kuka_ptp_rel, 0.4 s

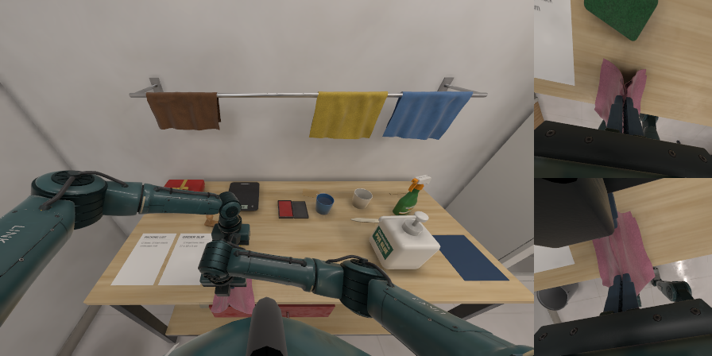R joints 43 -4 -81 87 34 -95 83, 339 108 854, 15 1 -99, 0 -100 -1, 2. L joints 81 24 -115 85 92 -65 -119, 429 110 854, -16 1 -99, -1 -100 -1, 4. Torso joints 487. Base. Head 0 38. Camera 116 0 1428, 79 0 -62, 0 -100 0

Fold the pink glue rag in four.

R: PTP_REL {A1 1.44, A2 -2.52, A3 1.45, A4 -0.33, A5 0.95, A6 -2.75, A7 0.21}
R: GRIP(3.5)
L: PTP_REL {A1 2.11, A2 2.34, A3 0.93, A4 2.25, A5 0.91, A6 -1.91, A7 -0.64}
L: GRIP(4.5)
